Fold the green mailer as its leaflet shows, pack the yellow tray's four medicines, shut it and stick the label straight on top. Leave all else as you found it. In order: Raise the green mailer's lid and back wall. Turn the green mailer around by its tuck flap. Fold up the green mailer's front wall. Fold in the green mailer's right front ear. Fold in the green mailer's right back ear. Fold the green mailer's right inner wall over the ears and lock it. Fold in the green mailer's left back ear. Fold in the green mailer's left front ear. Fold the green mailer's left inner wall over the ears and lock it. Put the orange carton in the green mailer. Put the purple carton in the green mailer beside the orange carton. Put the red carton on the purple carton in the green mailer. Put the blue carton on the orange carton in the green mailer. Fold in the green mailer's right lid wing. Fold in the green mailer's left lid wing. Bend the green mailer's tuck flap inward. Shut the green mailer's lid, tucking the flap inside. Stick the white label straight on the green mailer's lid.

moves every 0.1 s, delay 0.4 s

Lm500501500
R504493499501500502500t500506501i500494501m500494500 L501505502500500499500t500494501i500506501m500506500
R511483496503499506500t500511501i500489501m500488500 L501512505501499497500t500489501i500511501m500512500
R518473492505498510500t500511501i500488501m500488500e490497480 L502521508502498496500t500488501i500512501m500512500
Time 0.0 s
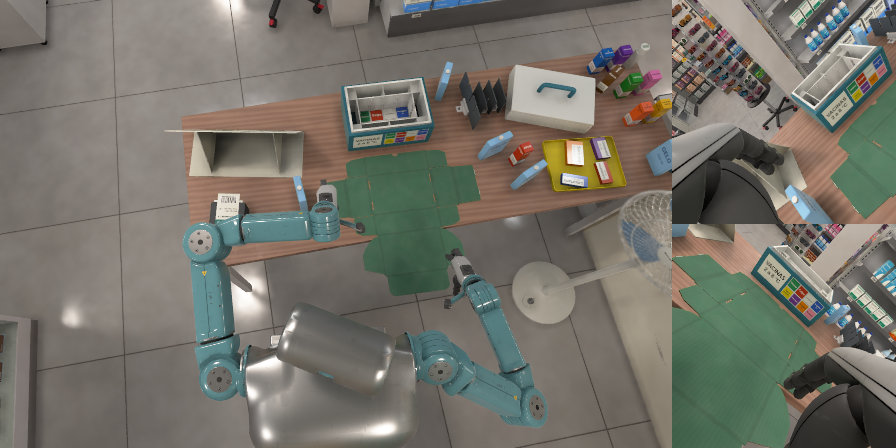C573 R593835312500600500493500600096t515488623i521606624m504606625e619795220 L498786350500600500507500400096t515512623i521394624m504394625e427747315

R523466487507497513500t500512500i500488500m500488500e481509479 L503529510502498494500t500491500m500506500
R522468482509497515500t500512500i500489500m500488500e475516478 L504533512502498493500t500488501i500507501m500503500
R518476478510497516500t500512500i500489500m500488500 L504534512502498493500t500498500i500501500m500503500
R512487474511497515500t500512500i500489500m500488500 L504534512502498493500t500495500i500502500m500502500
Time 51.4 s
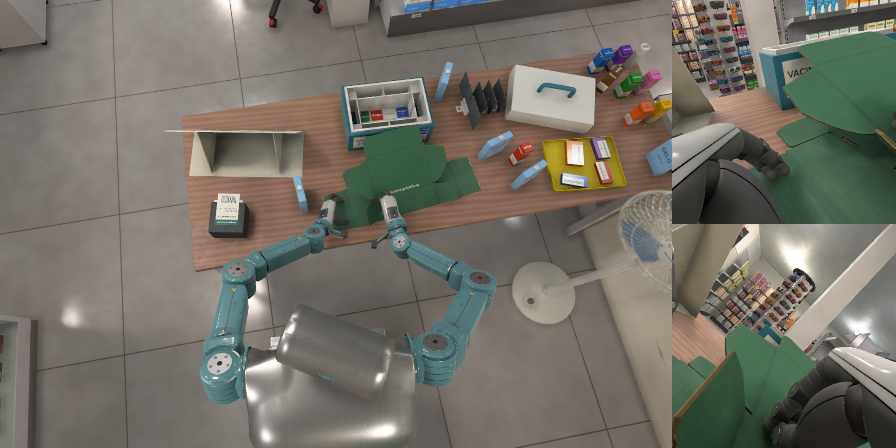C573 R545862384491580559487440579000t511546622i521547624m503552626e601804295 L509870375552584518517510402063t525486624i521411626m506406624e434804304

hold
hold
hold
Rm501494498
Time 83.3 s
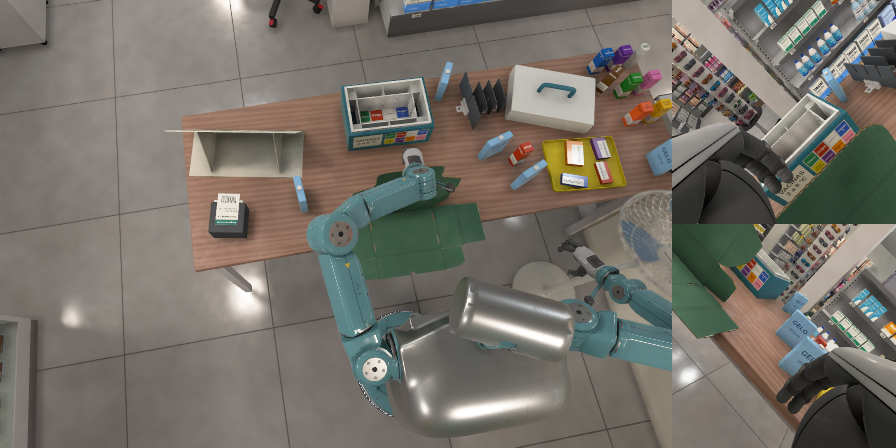C573 R688841323495598517469482593060t515509624i521584625m504584626e711746245 L558796382500600507507507400050t515485624i521421625m504421626e500732316

hold
hold
B496501499
B484504498
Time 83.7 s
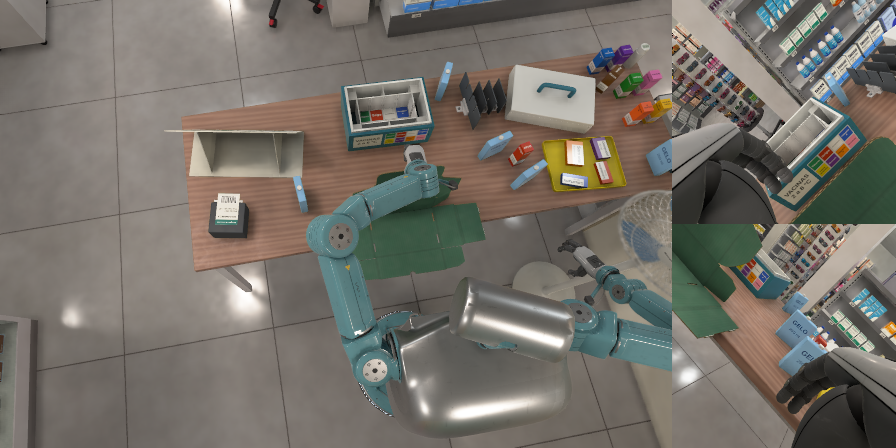C573 R688841323495598517469482593060t515509624i521584625m504584626e712746245 L558791382500600507507507400050t515485624i521421625m504421626e500728314

B470507497
B462509497
B465508497
B479505498
hold
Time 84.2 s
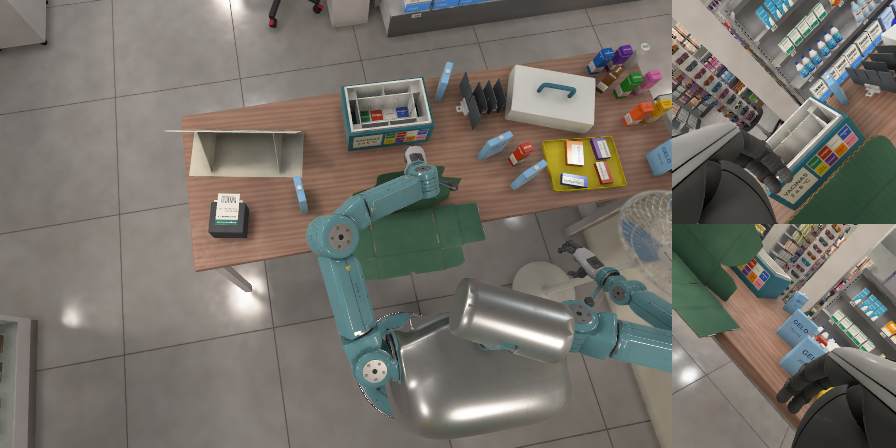C573 R688841321495599516469483594060t515509624i521584625m504584626e711746242 L558791380500600506506506400050t515485624i521421625m504421626e500728311

hold
hold
hold
hold
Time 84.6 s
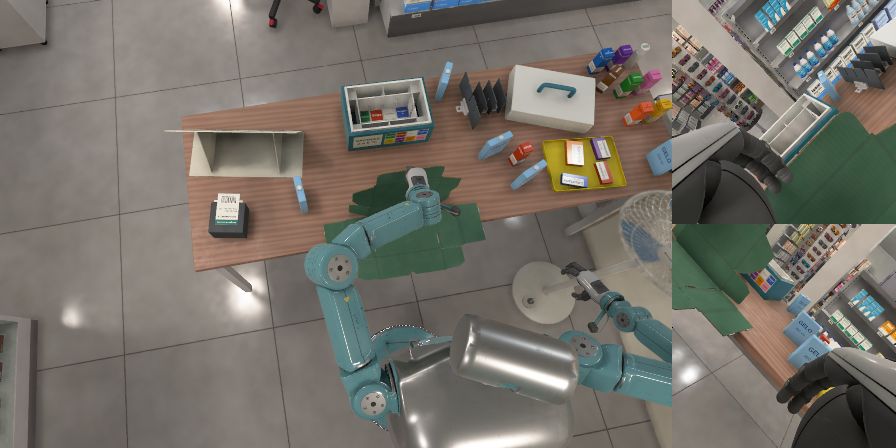C573 R687840304495598517470482594060t515509624i521584625m504584626e710746227 L558790364500600507506507400050t515485624i521421625m504421626e499728298

hold
hold
R500499500 L500499500
Re498495503 L500498499e499502500
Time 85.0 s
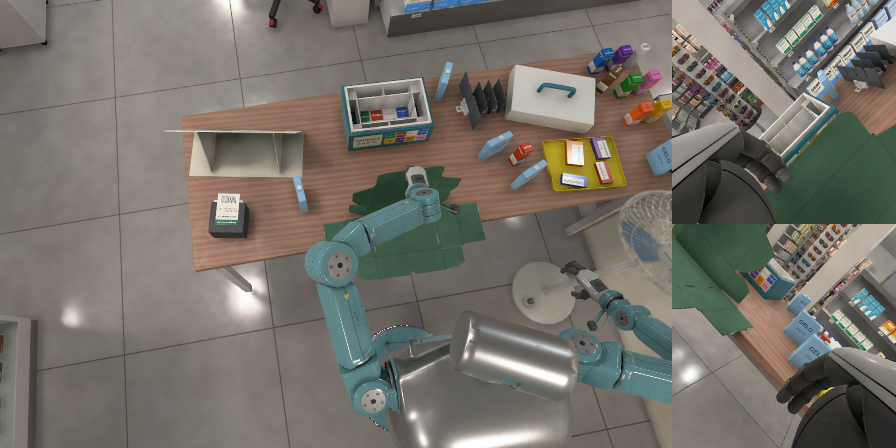C573 R687840305495598517470482594060t515509624i521584625m504584626e710746228 L558791365500600507506507400050t515485624i521421625m504421626e499728298

Re496491508 Le498505499
Re494490511 Le498508500
Re494491510 L500500501e498508500
R500500500e494493508 Le499507500
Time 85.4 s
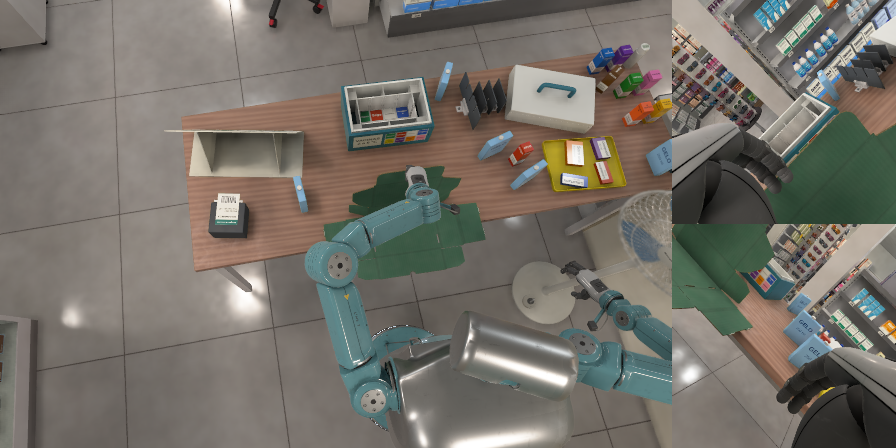C573 R687840305495598517470482594060t515509624i521584625m504584626e710746227 L558791366500600507506507400050t515485624i521421625m504421626e499728298

Re495496506 L500501500
L500500500
R500500500
hold
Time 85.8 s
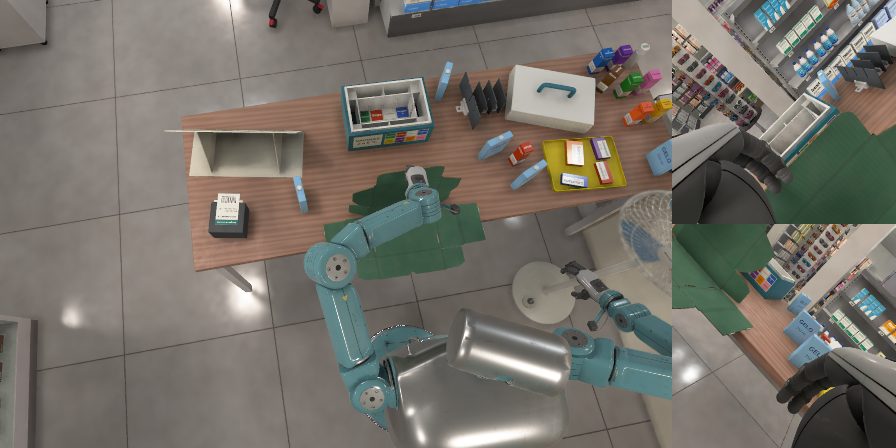C573 R687840305495598517470483594060t515509624i521584625m504584626e708742231 L558791366500600507506507400050t515485624i521421625m504421626e498731298

hold
hold
R488497510501497502500 L500502499500504500500t500503500i500497500m500498500
R476494520502493504500 L500502498499508500500t500505500i500495500m500495500
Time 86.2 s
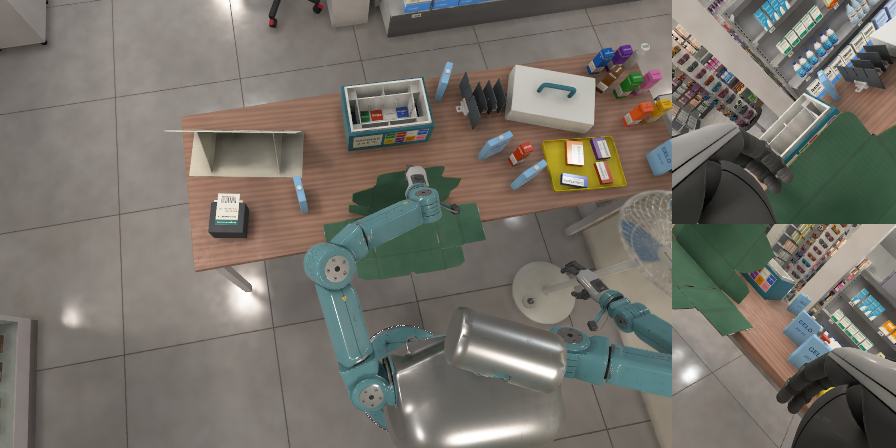C573 R687840305495598517470482594060t515509624i521584625m504584626e707741233 L558790366500600507506507400050t515485624i521421625m504421626e498732298

R466492527502491506500 L499504497499512500500
R460491531503490507500 L498506497499515500500
R458491532504488508500 L498507497499517500500
R457491531504488508500 L498509498498517500500
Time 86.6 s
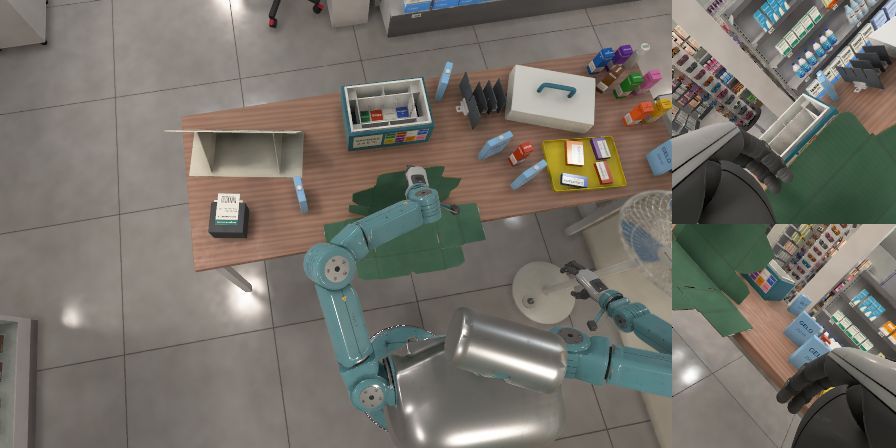C573 R685840307493598517469481593060t515509624i521584625m504584626e707741233 L558791365500600507504507400051t515486624i521420625m504420626e498733298

R456493529504487509500 L497512499498517500500
R456494528505486510500 L496514499499517500500
R456498524506486510500 L495516498499517500500e488512499
R457500520506486510500 L495518499499517500500
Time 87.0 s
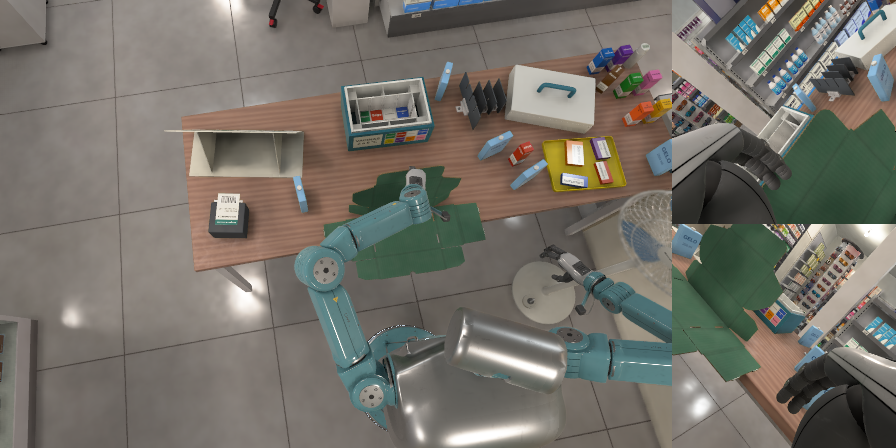C573 R669836319481596520457474586060t515509624i521584625m504584626e711746245 L558793364501600505483505402059t515490624i521416625m504416626e492736298

R458503514507485510500 L495519499499517500500
R459508507507485510500 L494521499499517500500
R460516497508486509500 L494524499500517500500
R462522488508486508500 L494526499500517500500
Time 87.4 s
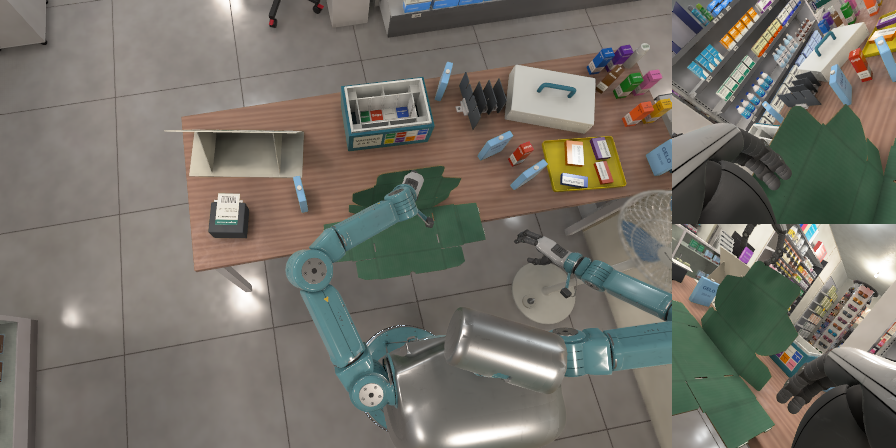C573 R649834331465591520445462574060t515509624i521584625m504584626e713753261 L556799363502600503459503409059t515490624i521416625m504416626e486742297

R462527482508488506500 L493527499500517500500
R462531478507490504500 L492529499500517501500
R462533476506493502500 L492532498500517501500
R462532477505496500500 L492534497499517501500e499526502
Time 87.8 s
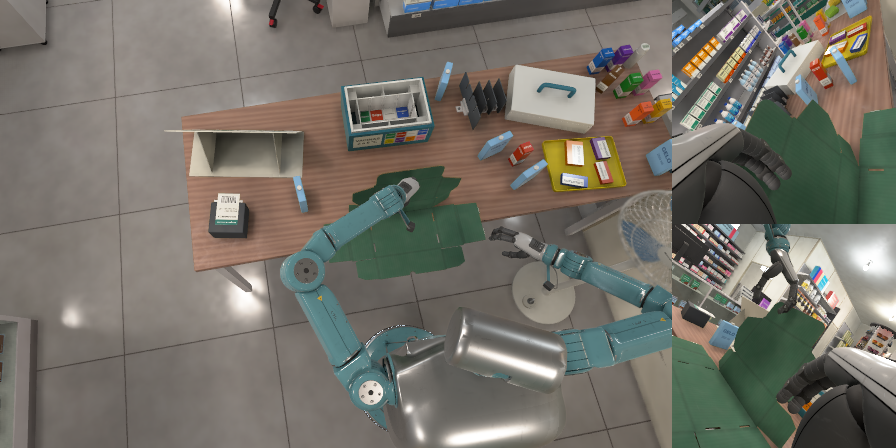C573 R631837334448583520437447557060t515509624i521584625m504584626e713773268 L554808363502600501437502422059t515490624i521416625m504416626e482750298

R460531480505498498500 L492536497500517500500e500527502
R457529484504499496500 L492537497500517500500e502529502
R454527489503500495500 L491539497500517501500e504530501
R453525493503501495500 L491540496500517501500e506529501
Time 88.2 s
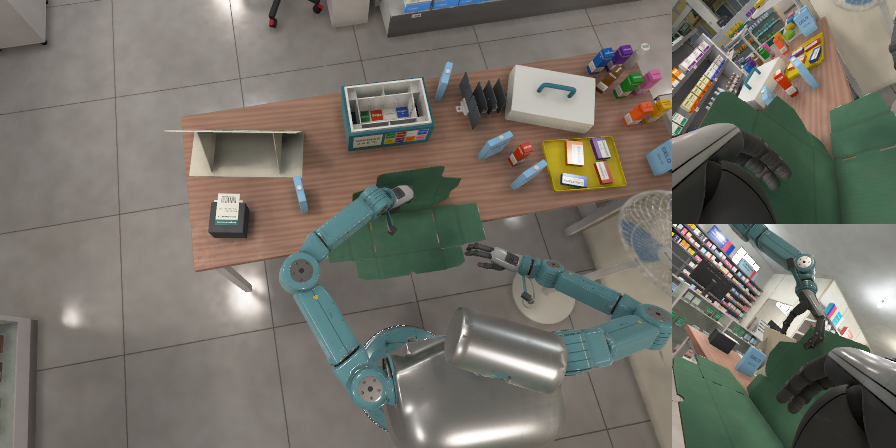C573 R615850326440577519434438541060t515509624i521584625m504584626e708795267 L551820362501600501420502440059t515490624i521416625m504416626e479762299

R457521496502502496500 L493535496500514501500
R465516498501502496500 L495527497501511501500
R480509499 L497521499
R493503499501500499500 L499520499500502500500
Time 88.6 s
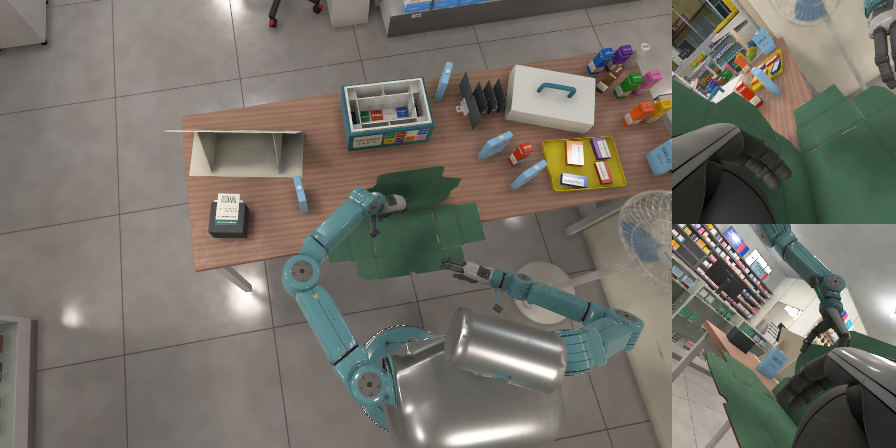C573 R596862319443579523430438537060t515509624i521584625m504584626e699813268 L547836361501600500408501462059t515490624i521416625m504416626e480774300

L500524500
L500529500
L500532500
L500531500e510515500
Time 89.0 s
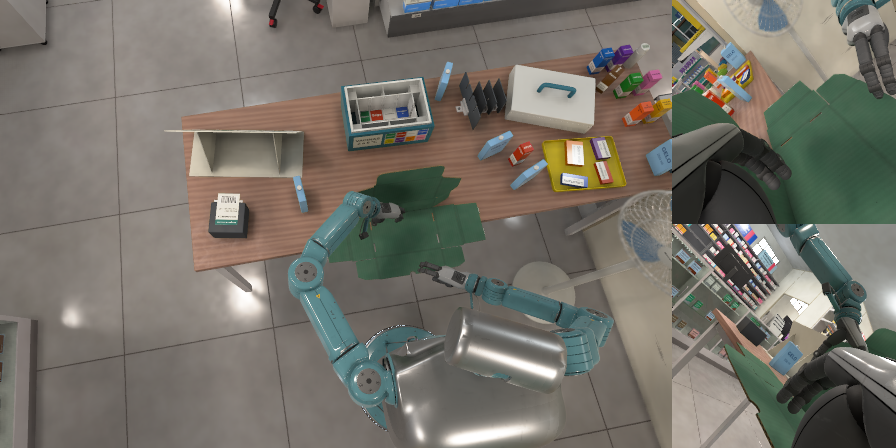C573 R582870318448581526428441537060t515509624i521584625m504584626e688824270 L545849360500600500403500477059t515490624i521416625m504416626e483783300

L500525500
L500518500
L500513500
L500511500
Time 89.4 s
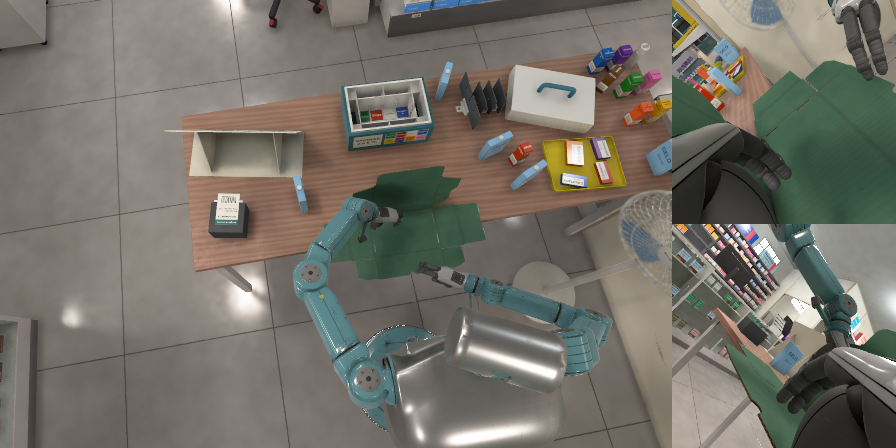C573 R582870318448581527428441536060t515509624i521584625m504584626e688824270 L545860360500600500403500477059t515490624i521416625m504416626e486790299

L500508501
L499508500
L499510500
L499513499
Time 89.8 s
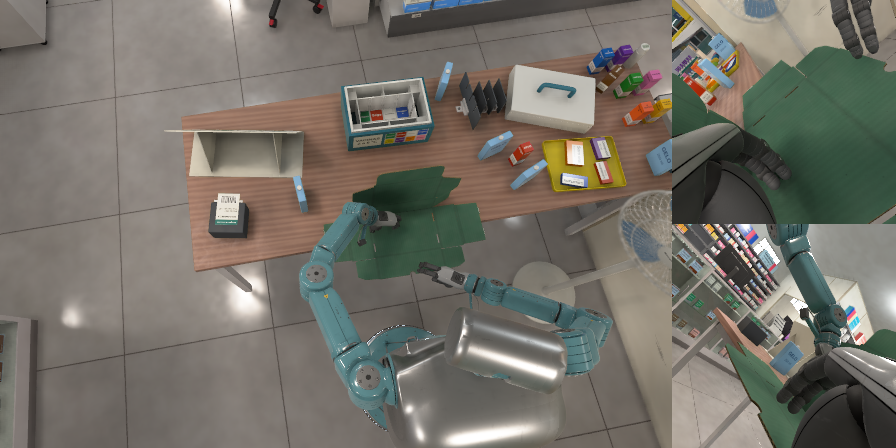C573 R582870318448581527428441536060t515509624i521584625m504584626e688824270 L545869360500600500403500477059t515490624i521416625m504416626e489795299

L498515499t499499500i499499500m499498500
L498517499
L498518499i499498500m499496501
L497519499t498497500
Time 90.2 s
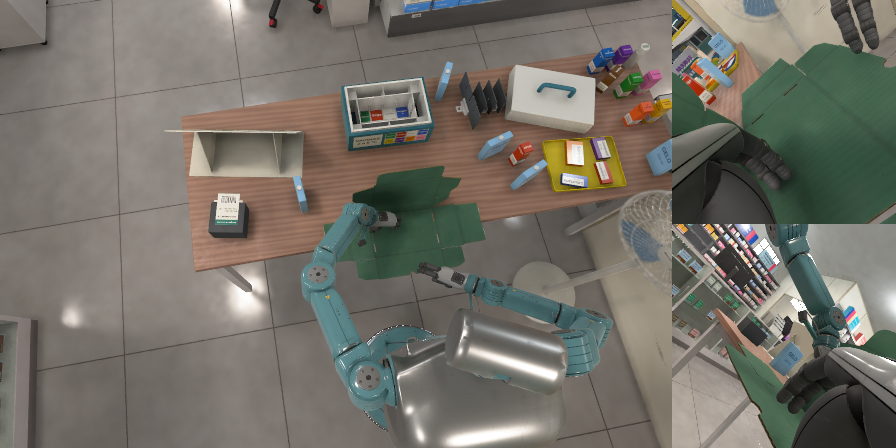C573 R582870318448581527428441536060t515509624i521584625m504584626e687824270 L545870360500600500403500477060t516491624i522417625m505417625e490795299

Li499496501
Lt498496501m500496502
Lt498495501m500495502
Li498495501
